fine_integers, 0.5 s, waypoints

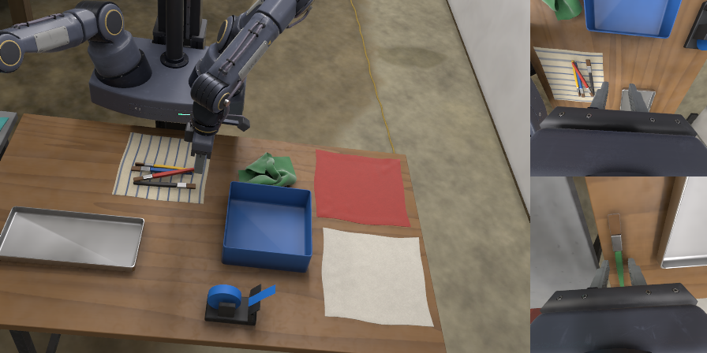R 654 -422 23, 20 0 -98, -1 100 0, 34. L 475 135 238, 0 -7 -100, 100 -1 0, 36. Base. Camera 1449 208 1248, -68 7 -73, -4 99 12
65361,-42160,2283,-152,29379,28,3401,47460,13535,23834,21986,21771,-778,3590,0,0,0

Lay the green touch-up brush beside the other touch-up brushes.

65331,-42215,1405,-268,29336,-21,3036,47451,13536,23839,21985,21770,-781,3590,1,-1,0
